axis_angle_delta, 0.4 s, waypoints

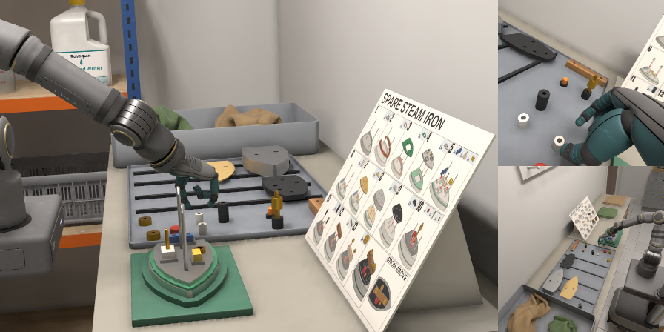R 449 -115 69, 0 37 -93, 100 1 0, 17, tips 12 18 104, 12 60 106, 6 36 62. Base. Camera 355 -1471 467, 13 96 -24, 99 -15 -4

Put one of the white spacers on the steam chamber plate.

position: 0.6 1.3 -4.6; rotation: 0.95 0.05 -0.29 0.2; gripper: 1.7; thumb: 0.0 0.0 0.0; index: 0.0 0.0 -0.1; middle: 0.0 -0.1 -0.1
base: 0.0 0.0 0.0
